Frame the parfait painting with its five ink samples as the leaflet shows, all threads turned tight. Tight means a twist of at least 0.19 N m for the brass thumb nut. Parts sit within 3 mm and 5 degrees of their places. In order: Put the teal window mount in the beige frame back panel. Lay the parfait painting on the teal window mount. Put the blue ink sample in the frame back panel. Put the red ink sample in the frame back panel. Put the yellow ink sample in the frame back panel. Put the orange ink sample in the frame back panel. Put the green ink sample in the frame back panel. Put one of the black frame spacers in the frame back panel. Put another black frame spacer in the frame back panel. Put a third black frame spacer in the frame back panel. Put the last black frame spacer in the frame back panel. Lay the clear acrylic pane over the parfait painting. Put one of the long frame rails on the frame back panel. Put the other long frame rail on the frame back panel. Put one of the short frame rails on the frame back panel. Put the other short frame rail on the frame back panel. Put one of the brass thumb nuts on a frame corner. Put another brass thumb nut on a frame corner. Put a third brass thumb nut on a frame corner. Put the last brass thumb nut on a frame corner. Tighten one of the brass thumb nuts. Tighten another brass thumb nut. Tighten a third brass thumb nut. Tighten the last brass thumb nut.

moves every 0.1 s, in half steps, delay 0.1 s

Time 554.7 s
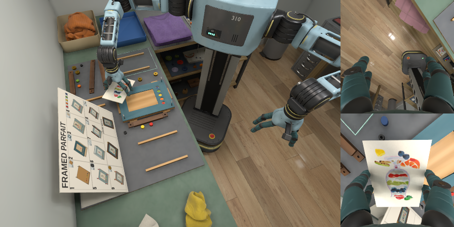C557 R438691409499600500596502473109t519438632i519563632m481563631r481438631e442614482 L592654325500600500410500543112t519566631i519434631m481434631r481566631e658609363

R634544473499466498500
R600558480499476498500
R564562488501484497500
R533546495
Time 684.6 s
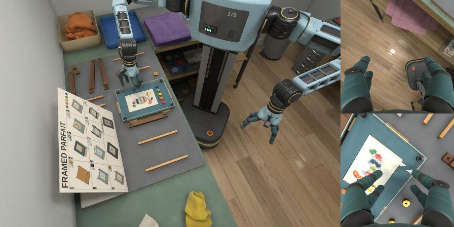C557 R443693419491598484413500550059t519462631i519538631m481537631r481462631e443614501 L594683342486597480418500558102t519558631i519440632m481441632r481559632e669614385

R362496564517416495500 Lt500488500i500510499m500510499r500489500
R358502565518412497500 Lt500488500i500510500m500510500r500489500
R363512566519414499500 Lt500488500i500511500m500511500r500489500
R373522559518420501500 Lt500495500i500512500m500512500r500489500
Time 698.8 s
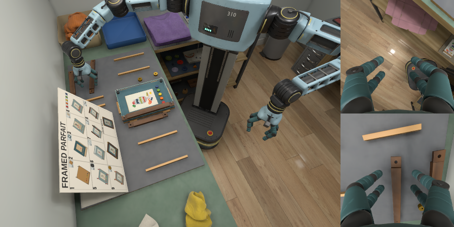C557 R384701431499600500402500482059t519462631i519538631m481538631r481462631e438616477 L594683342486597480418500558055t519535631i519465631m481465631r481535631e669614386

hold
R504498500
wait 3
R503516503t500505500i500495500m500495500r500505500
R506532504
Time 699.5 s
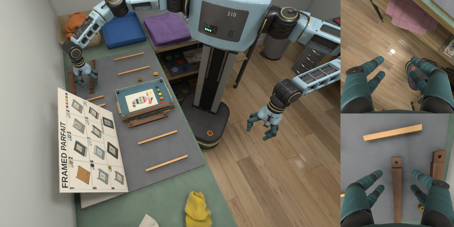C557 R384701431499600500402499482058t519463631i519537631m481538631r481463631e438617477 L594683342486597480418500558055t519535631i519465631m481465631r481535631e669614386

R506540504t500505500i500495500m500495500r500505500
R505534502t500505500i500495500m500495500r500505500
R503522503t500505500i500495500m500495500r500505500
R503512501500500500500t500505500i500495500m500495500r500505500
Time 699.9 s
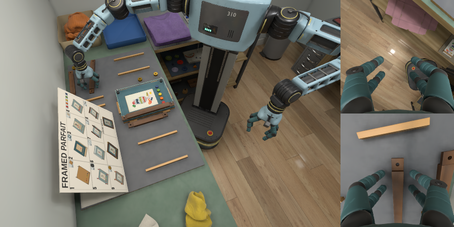C557 R385707431500600500402500482045t519470631i519531631m481532631r481469631e439619475 L594683342486597480418500558055t519535631i519465631m481465631r481535631e669614386

Rt500505500i500495500m500495500r500505500
Rt500505500i500495500m500495500r500505500
Rt500505500i500495500m500495500r500505500
Rt500505500i500495500m500495500r500506500
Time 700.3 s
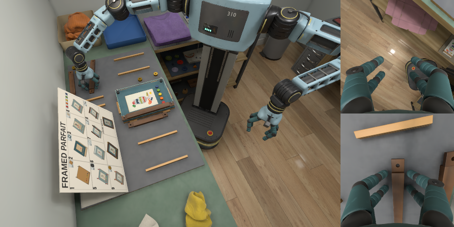C557 R385708431500600500402500482034t519475631i519526631m481526631r481474631e439620475 L594683342486597480418500558055t519535631i519465631m481465631r481535631e669614386

Rt500505500i500495500m500495500r500506500
Rt500505500i500495500m500495500r500506500
Rt500505500i500495500m500495500r500506500
Rt500505500i500495500m500495500r500506500
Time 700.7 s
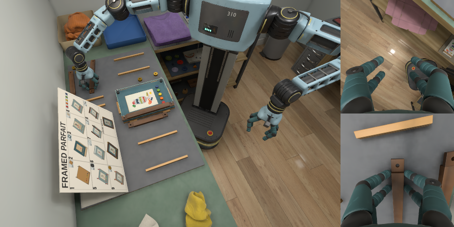C557 R385708431500600500402500482024t519481631i519521631m481521631r481481631e439620475 L594683342486597480418500558055t519535631i519465631m481465631r481535631e669614386

Rt500499500i500499500m500499500r500503500
R501496502t500507498i500488496m500487496r500512496
R501484502t500515493i500476489m500475489r500523489
R503466501t500522490i500468483m500467483r500532482
R511444500500506500500i500469484m500469484r500531483
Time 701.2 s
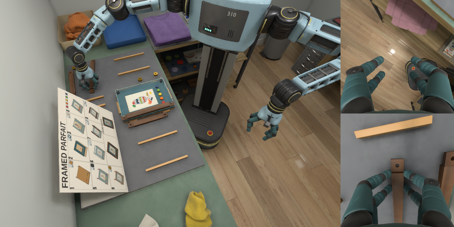C557 R385707431500600500402500482020t519483630i519519631m481519631r481483631e439619476 L594683342486597480418500558055t519535631i519465631m481465631r481535631e669614386

R523432497500518500500t500519491
R553426493500544500500
R584432489500572500500
R609450485500592500500
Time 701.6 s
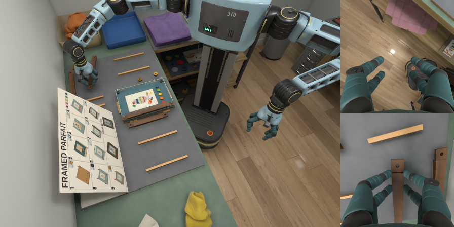C557 R390696430500600500400500497019t519483630i519519631m481519631r481483631e439614486 L594683342486597480418500558055t519535631i519465631m481465631r481535631e669614386

R619468483499600498500
R622484482499602498500
R622494482501604497500
R622500482501604497500
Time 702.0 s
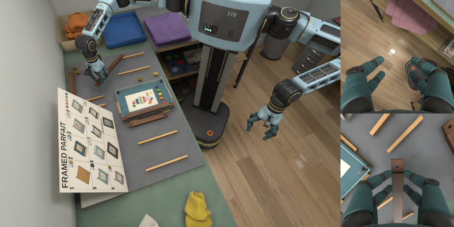C557 R410691427499600500415499552019t519483630i519519631m481519631r481483631e441613495 L594683342486597480418500558055t519535631i519465631m481465631r481535631e669614385

R618504481501600497500
R602508486499586498500
R580512490499566498500
R550510495499540498500
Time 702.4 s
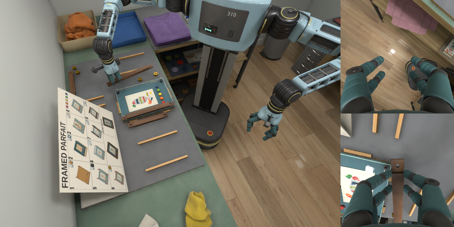C557 R428691424499600500455500590019t519483630i519519631m481519631r481483631e441613497 L594683342486597480418500558055t519535631i519465631m481465631r481535631e669614385

R525506498501520497500
hold
R503500501
hold
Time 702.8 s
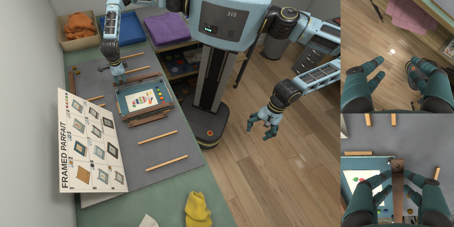C557 R433692424500600500468500595019t519483630i519519631m481519631r481483631e441614496 L594683342486597480418500558055t519535631i519465631m481465631r481535631e669614385

hold
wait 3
R506502489499500498500
R510504476500500496500
R510506472
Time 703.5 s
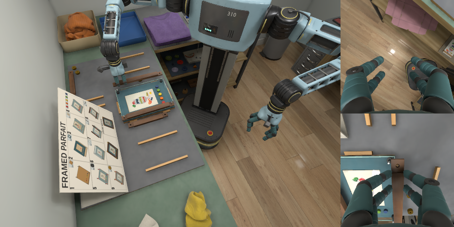C557 R433693423501600500468500595019t519483630i519519631m481519631r481483631e441614494 L594683342486597480418500558055t519535631i519465631m481465631r481535631e669614385

R508506477
R505506487499500498500
R505508496
R503510501
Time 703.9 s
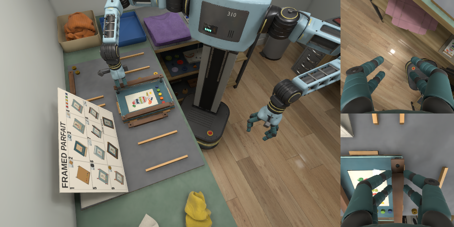C557 R434694419502600501467500595019t519483630i519519631m481519631r481483631e440614491 L594683342486597480418500558055t519535631i519465631m481465631r481535631e669614385

R501512502
R501510502
hold
Rt500518492m500468483
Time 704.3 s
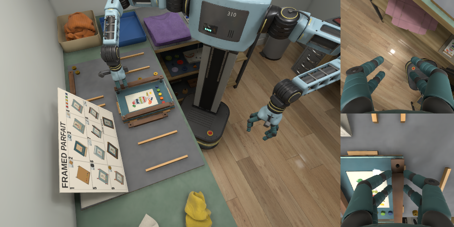C557 R434696419502600500468500595019t519483630i519519631m481519631r481483631e440614490 L594683342486597480418500558055t519535631i519465631m481465631r481535631e669614385

hold
R501498502
R501500502
R501514502
R501526502
R502528504
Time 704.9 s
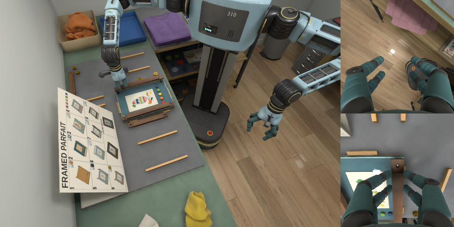C557 R434698419502600500467501595019t519483630i519519631m481519631r481483631e440615490 L594683342486597480418500558055t519535631i519465631m481465631r481535631e669614385

R501518502
hold
R501502502
hold
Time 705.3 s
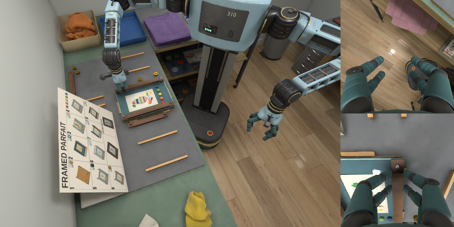C557 R434701419503600500467500595019t519483630i519519631m481519631r481483631e440615489 L594683342486597480418500558055t519535631i519465631m481465631r481535631e669614385

hold
R501498502
Rt500514495i500476490m500475489r500524489
Rt500505498i500491497m500491497r500508497
Rt500499500i500501500m500501500r500499500
Rt500497500i500503500m500503500r500497500
Rt500495500i500505500m500505500r500495500
Rt500492500i500508500m500507500r500491500
Ri500506500
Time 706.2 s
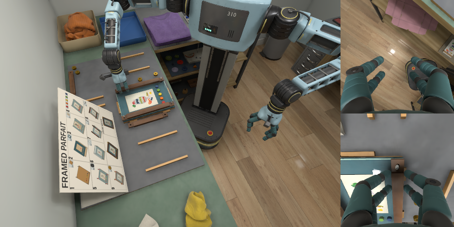C557 R434701419503600500468500595028t519479630i519523631m481523631r481479631e439615489 L594683342486597480418500558055t519535631i519465631m481465631r481535631e669614385

Rt500496501i500503500m500503500r500495500
hold
hold
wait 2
R501484502i500499500r500501500
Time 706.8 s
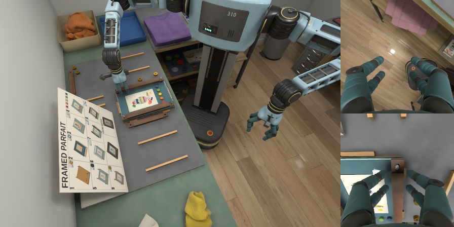C557 R434701419503600500467501595038t519473631i519527631m481527631r481473631e440615489 L594683342486597480418500558055t519535631i519465631m481465631r481535631e669614385

R498470501499498503500
R480462498497494508500
R455466495491486515500
R420474490485476526500
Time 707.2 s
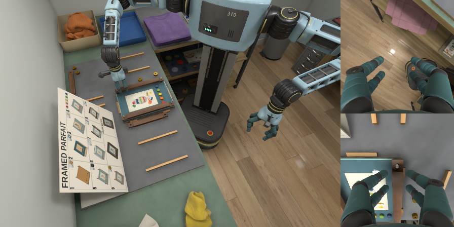C557 R431696419499600498464501593037t519473631i519527631m481527631r481474631e440614491 L594683342486597480418500558055t519535631i519465631m481465631r481535631e669614385

R393480488477466533500
R375486485471460540500
R366488486468458542500
R365492487465456541500
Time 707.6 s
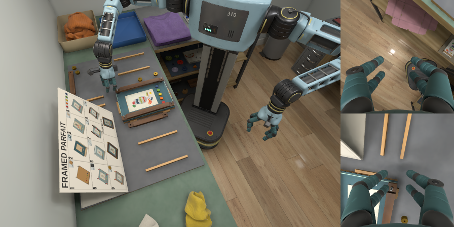C557 R411693415481596481445505583037t519473631i519527631m481527631r481474631e441614495 L594683342486597480418500558055t519535631i519465631m481465631r481535631e669614385

R363492488463456537500
R365496489461456536500
R368498490459456532500
R378502492460460530500
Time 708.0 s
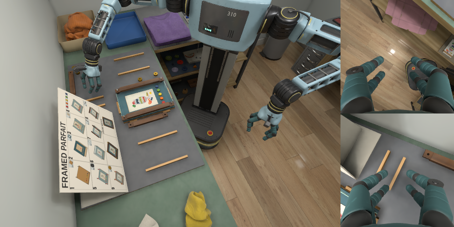C557 R388692412472585455424509564037t519473631i519527631m481527631r481474631e441615496 L594683342486597480418500558055t519535631i519465631m481465631r481535631e669614385

R383504495464464528500
R399510497469472524500
R419516499474478520500
R448518500479484513500
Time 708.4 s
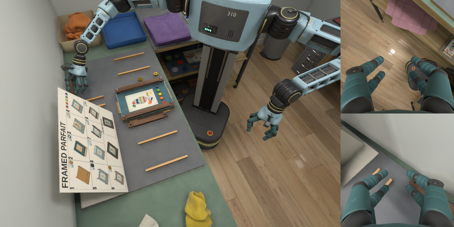C557 R371694410473571435412509546037t519473631i519527631m481527631r481474631e440620488 L594683342486597480418500558055t519535631i519465631m481465631r481535631e669614385

hold
hold
hold
R503500501
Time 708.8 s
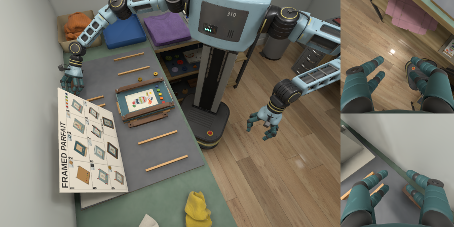C557 R367695410474567430410509542037t519473631i519527631m481527631r481474631e440624485 L594683342486597480418500558055t519535631i519465631m481465631r481535631e669614386

hold
hold
hold
hold
R503510503500502500500
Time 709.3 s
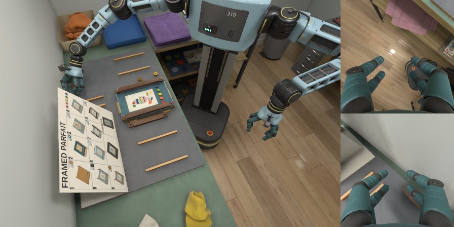C557 R367696410474567430410509542037t519473631i519527631m481527631r481474631e440624485 L594683342486597480418500558055t519535631i519465631m481465631r481535631e669614385

R504522505501504502500e501520497
R503528503e505526496
R502526504
R501518502
